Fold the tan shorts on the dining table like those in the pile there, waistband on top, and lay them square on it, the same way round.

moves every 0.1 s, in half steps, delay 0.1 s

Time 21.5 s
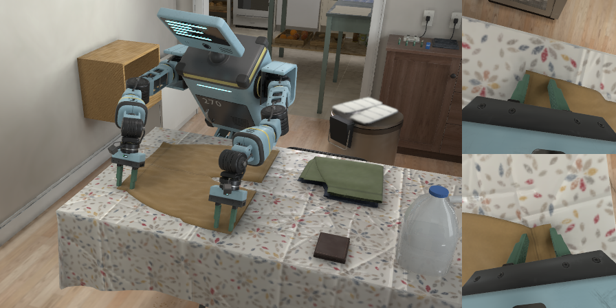C528 R409741637489594468405500532038e406684731 L496742577488593464405500533038e540684663

R503508497 L496510501
R504508499502500499494 L496510501500500500496
R506510498 L494510502
R506508498501500502494 L496510501502500499494
R506508498 L494510502
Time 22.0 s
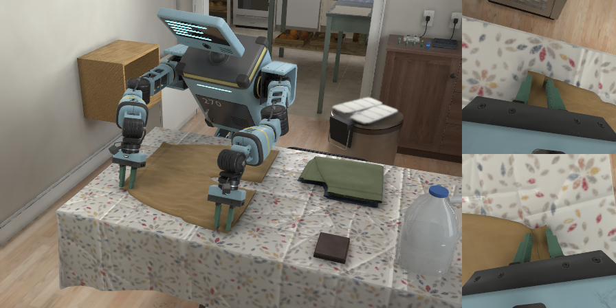C528 R410741637489594468405500533023e407684731 L495742577488593464405500533023e540684663

R505510496502500499495 L496510501500500500495
R506510498 L496510501
R506508498500500500494 L496510501502500499495
R505508496 L493510501
R503508497500500500495 L493510501501500502494
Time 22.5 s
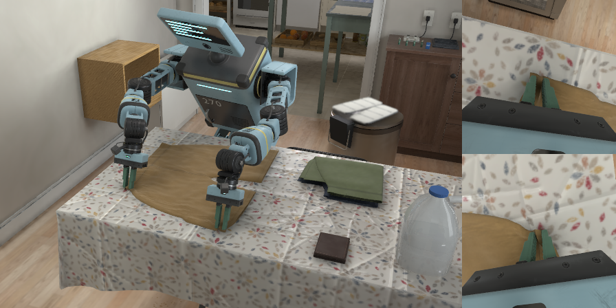C528 R411741636489594467405500533013e408684730 L494742578488593464405501532013e539684663

R506510498 L493510501501500502500
R507508496 L496510501502500499495
R507508496 L494510502502500499495
L496510501
R503510497502500499495
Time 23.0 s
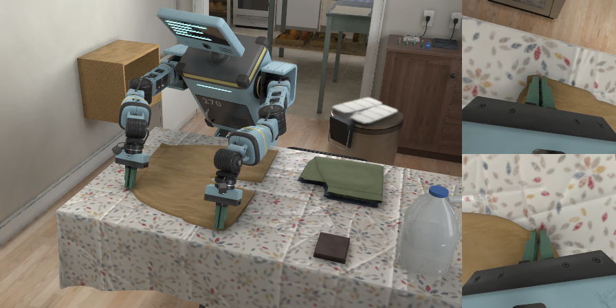C528 R412741636489594467406500533007e409684730 L493742578488593464405500532004e538684663

hold
R502508499 L500510500500500500490
hold
hold
hold
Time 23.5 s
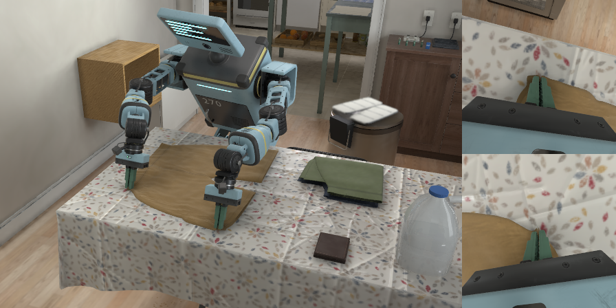C528 R412741636489594468406500533004e409684730 L493742578488592464405500532003e539684663

hold
R503500503 L501496504
R505492506498498501500 L501482507
R504484507 L502466509
R503476510498500501500 L505458512498502501500
R503472510498500501500 L506454513
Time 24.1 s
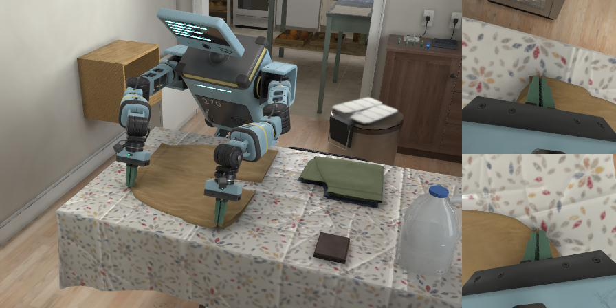C528 R413738637489594467405500532004e405681731 L493736580488592464406500533003e544680663

R503470510498500501500 L506450513
R502468512498500501500 L504448515498500501500
R503468510497500500500 L504444515
R503464510496500501500 L507440518497500500500e529466504
R503464510 L505440519497500500500e529462507
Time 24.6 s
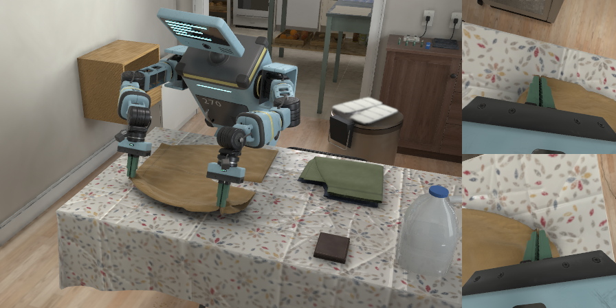C528 R414729640488593464405500532004e400676734 L495721584487591462406500533003e552673663

R503462513497500503500 L508440522497500503500
R507462515497500503500 L509440524497500503500
R507462518496500501500 L511440529
R507466521496500501500 L512442534497500500500
R505466522 L512444537497500500500
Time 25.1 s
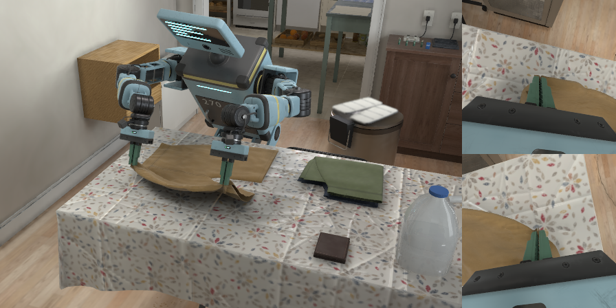C528 R416719644486591461405500532004e394670738 L497705591486590459406500533003e562665665

R508468522498500501500 L513446538497500503500
R509470524496500501500 L513450541497500503500e536474512
R508472525 L513454541
R508474525498500501500 L513458541497500500500
R509478526498500501500 L516464541
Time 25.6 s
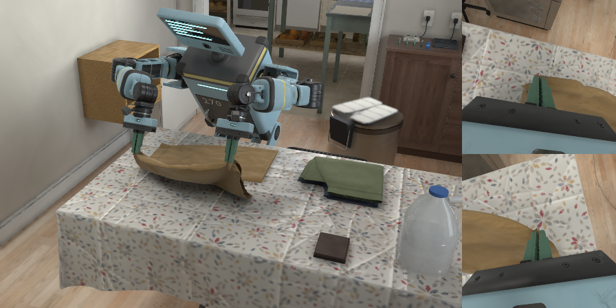C528 R418712650486590458405500532004e391665742 L501692601485589457406500533003e570660668

R509478524496500501500 L515466540498500501500
R509480524 L513468541498500501500
R508484522498500501500 L512472539
R508484522498500501500 L511476535498500501500
R507488521498500501500 L511480532e518502506
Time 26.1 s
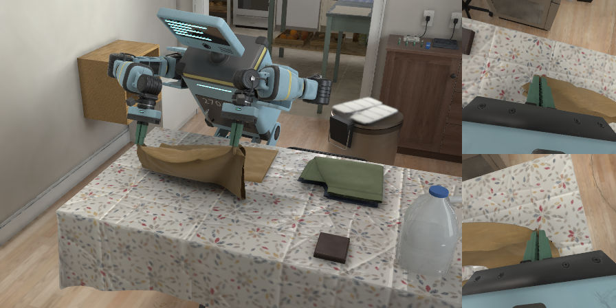C528 R420706657485588456405500532004e386661747 L505683613484587454406500533003e579657671

R504490517498500501500 L510482528e514504504
R503494510 L506490516499500498500e507504502
Le503504500
hold
hold
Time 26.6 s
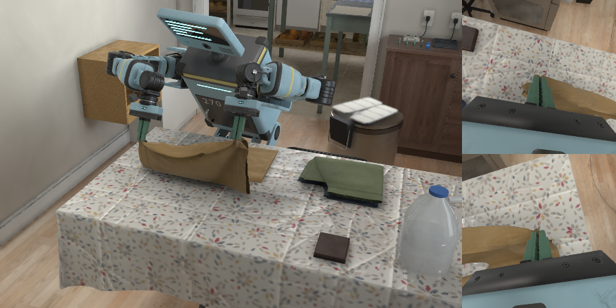C528 R421705660484588455405500532004e385660748 L506681617484587454406500533003e581658672

L500500500
hold
hold
hold
hold
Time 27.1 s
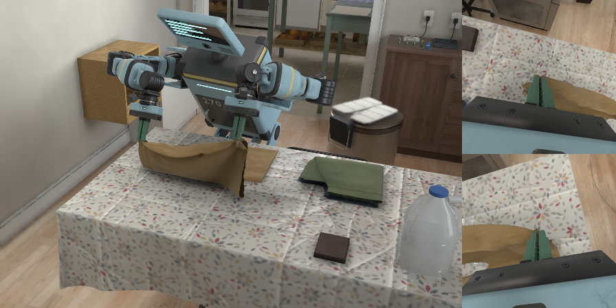C528 R421705660484588455405500532004e385660748 L506681617484587454406500533003e581658672

hold
hold
hold
hold
hold
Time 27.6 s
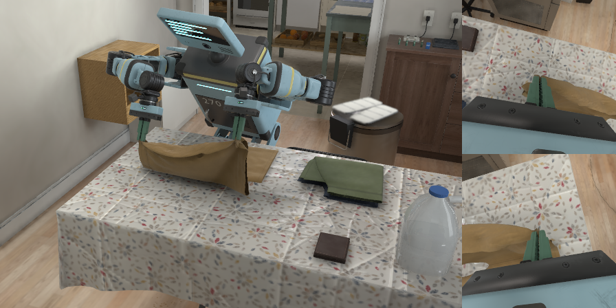C528 R421705660484588455405500532004e385660748 L506681617484587454406500533003e581658672

hold
hold
hold
hold
hold
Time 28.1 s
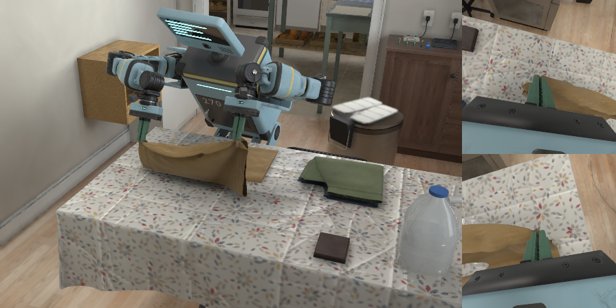C528 R421705660484588455405500532004e385660748 L506681617484587454406500533003e581658672

hold
hold
hold
hold
hold
hold
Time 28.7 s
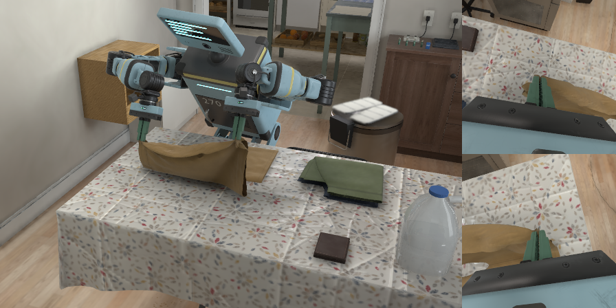C528 R421705660484588455405500532004e385660748 L506681617484587454406500533003e581658672

hold
hold
hold
hold
hold
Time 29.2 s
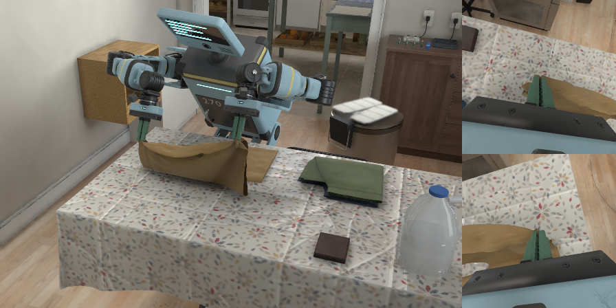C528 R421705660484588455405500532004e385660748 L506681617484587454406500533003e581658672

hold
hold
hold
hold
hold
hold
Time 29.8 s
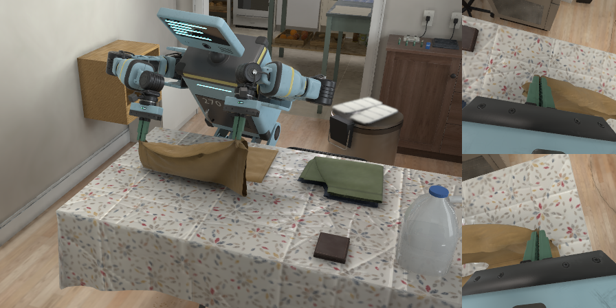C528 R421705660484588455405500532004e385660748 L506681617484587454406500533003e581658672

hold
hold
hold
hold
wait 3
B498498501
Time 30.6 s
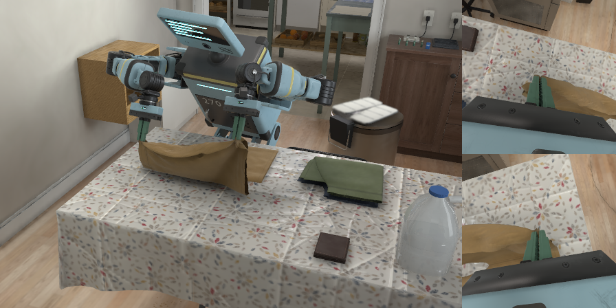C528 R421705660484588455405500532004e385660748 L506681617484587454406500533003e581658672

B494494505
B489488511
B483482516
B477476520
B473471524
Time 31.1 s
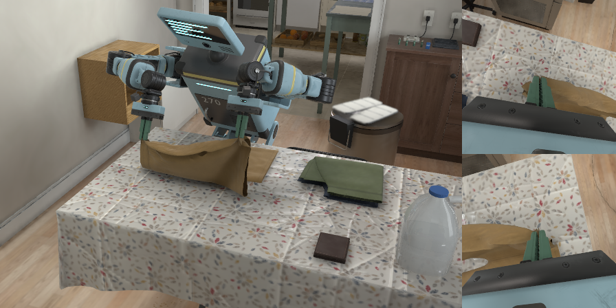C528 R424705664486588455404500529004e384660752 L510681624486587453405500530003e583658685

B471467527
B469465529
B467464531
B466464531
B467464530
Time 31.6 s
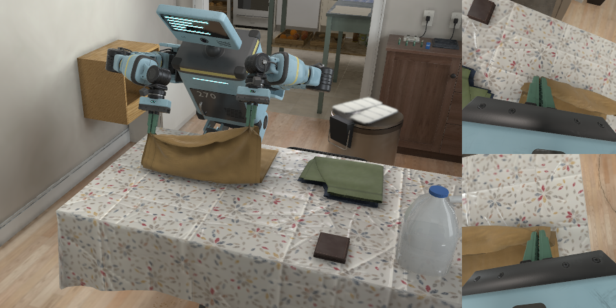C528 R430705680491588454402500519004e381660763 L520681649491587452402500519003e586658718

B469466528
B472470526
B476474523
B480479518
B485484514
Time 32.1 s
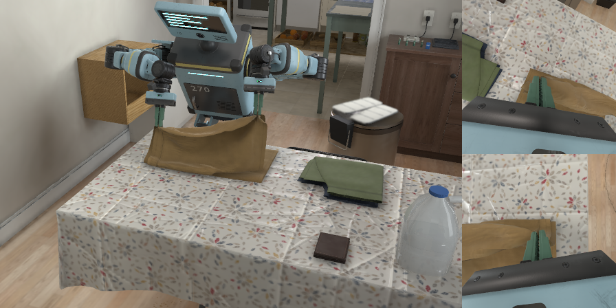C528 R434705695495588453400500509004e378660772 L527681673495587451400500510003e586658746

B491490509
hold
R500502497
hold
hold
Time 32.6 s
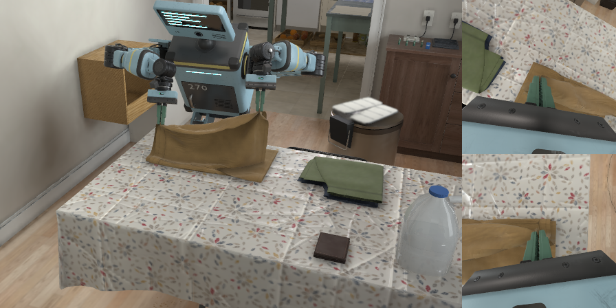C528 R435705697497588453400500507004e377660773 L528681677497587451400500508003e586658750

hold
hold
hold
hold
L499498498
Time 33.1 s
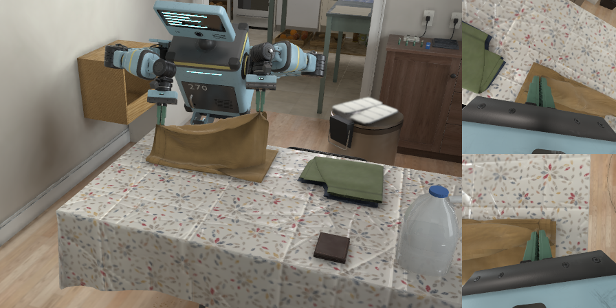C528 R435705697497588453400500507004e377660773 L528681678497587451400500508003e586658750

R499498496500502500500 L496494493500502500500
R498496494500506500500 L494490484500504500500
R496494493500506500500 L495488478498506501500
R497494490498508501500 L494488477498506501500
R497494490498508501500 L491488474499508498500
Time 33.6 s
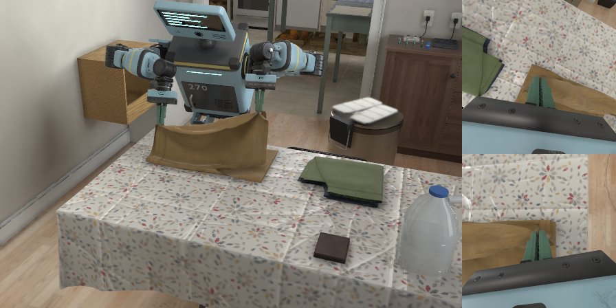C528 R434704696495588453401500511004e379660772 L527679674494587451401500511003e583658749

R495494488500508500500 L491488471499508498500
R494492487499508498500 L492488468498506501500
R495492488497508500500 L489490468498506501500
R496494485498508501500 L489494465500508500500
R494496484500508500500 L488498463499508498500
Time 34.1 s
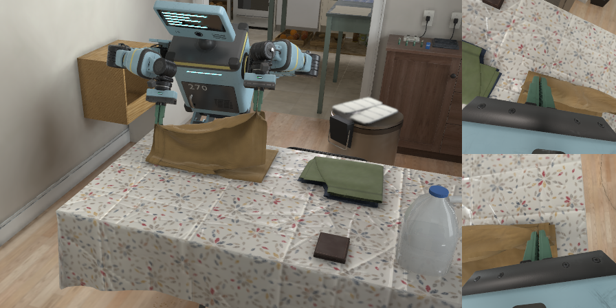C528 R433702693492587452402500518004e381659772 L524676667491587451402500517003e578657746

R493496482500506500500 L488500461499506498500
R493496482498506501500 L487500459500506500500
R493494482498508501500 L487500456498506501500e460490484
R493496482498508501500 L486500455498506501500
R493496482498506501500 L487496456499506498500
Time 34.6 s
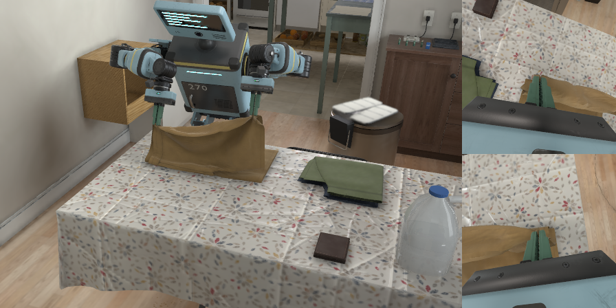C528 R431701688487587453403500525004e385659770 L520676654488587452403500525003e566656740

R493496482497506500500 L486500457499506498500
R493500482497508500500 L487504459497506500500
R494504484498508501500 L488510461498508501500
R498508488498506501500 L492520468497506500500
R498512494496506501500 L495532478496504501500
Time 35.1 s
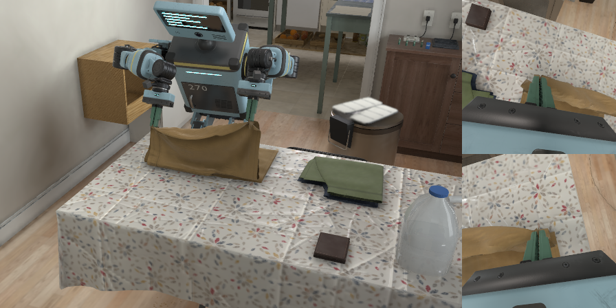C528 R430701683484586452405500531004e388660768 L517678643484586452405500531003e553657736

R498514501494504502500 L499536496494502502500
R502514509494500502500 L505536512494502502500
R503514513496500501500 L508534522496502501500
R503512516496500501500 L508530525496500501500
R503512516496500501500 L506526526497500503500
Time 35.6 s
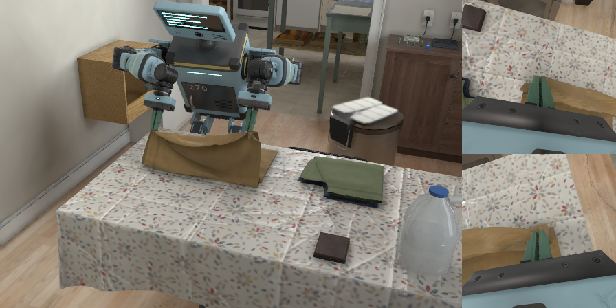C528 R430705685482584448405500533004e385661769 L517687645483584448405500532003e565663738

R504510515496502501500 L507522528497500503500e545506517
R503508513497502503500 L509520526496500501500
R504508515497500503500 L508516525496502501500
R504510515497500503500 L508516525497502503500
R503506513496500501500 L508512525497500503500
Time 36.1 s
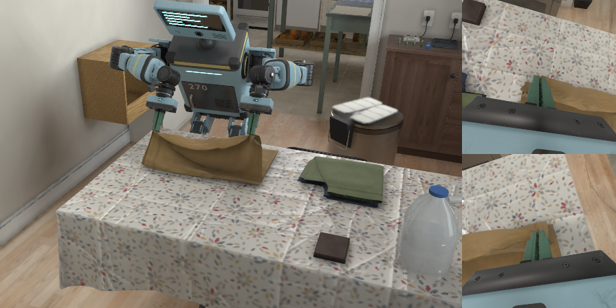C528 R431707688481582446405500533004e383661770 L519692651482581445405500532003e574665741

R503502513496500501500 L508510525
R505502512 L505506522498500501500
L502502514
L501502504
hold
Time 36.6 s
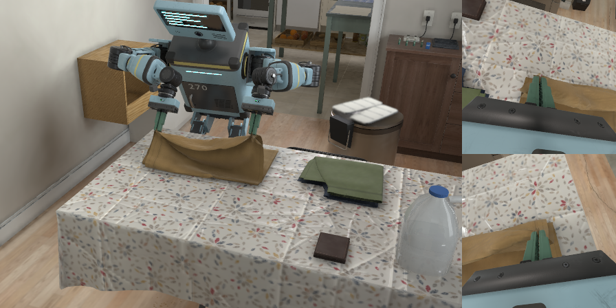C528 R432708691481580443405500532004e382661770 L521694657481580443405500532003e581667745

R498500501
hold
hold
R500500500
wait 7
R502504506497502503500 L503504510497502500500
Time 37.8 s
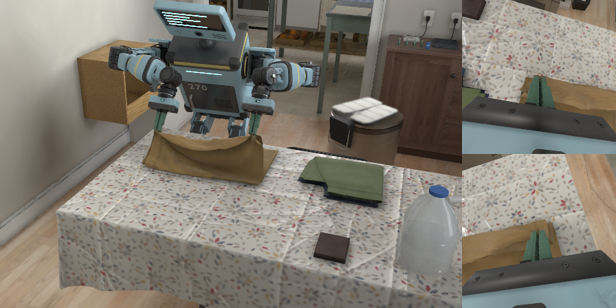C528 R432709691481580443405500532004e382661771 L521695657481580443405500532003e580667744

R503508510494502502500 L508512519496502501500
R504508515494500502500 L510516525496500501500
R503510516496500501500 L510518528496500501500
R504512517496500501500 L510520531497502503500
R505514519494500502500 L511522532495502504500
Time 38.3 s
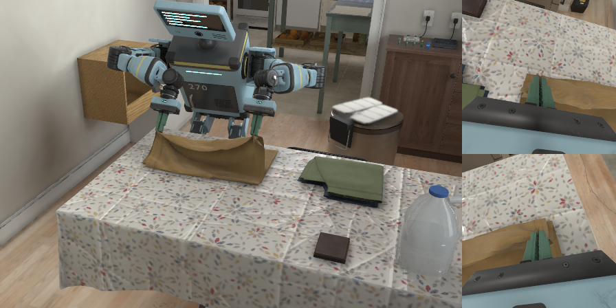C528 R433711695480577440405500533004e380661771 L523699663479577440406500533003e588670749

R507514521494500502500 L512522537494500502500
R507516521494502502500 L512524537493500501500
R505516519493502504500 L513526538494500502500
R507518521493500504500 L513530538494500502500e537510535
R507518521494500502500 L513530541494502502500
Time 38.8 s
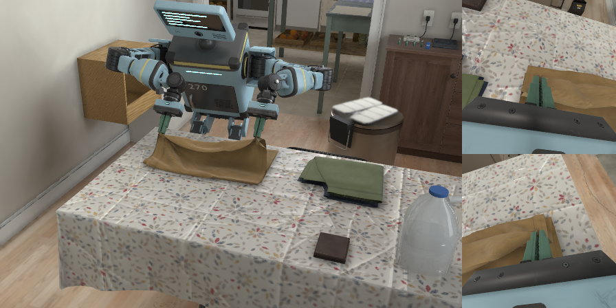C528 R435715700478573436406500533004e379662771 L526705672478573436405500533003e596674755

R505520522494500502500 L513532541494502502500
R505520522493502504500 L515534540494500502500
R507520521493502504500 L515536540494500502500
R507520521494500502500 L516534541494500502500
R507520521494500502500 L514534543494500502500
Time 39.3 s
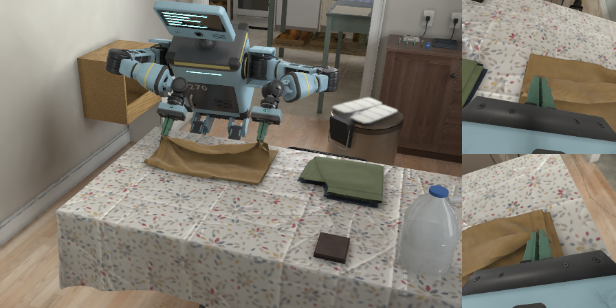C528 R436721706476568431406500533004e379665771 L531715684476568431406500533003e606679767

R505520519494500502500 L513534541494500502500
R507520518494500502500 L513534541494502502500
R506520516494500502500 L515532540494502502500
R506518516494500502500 L515530540494500502500
R503518516494502502500 L513528538494500502500
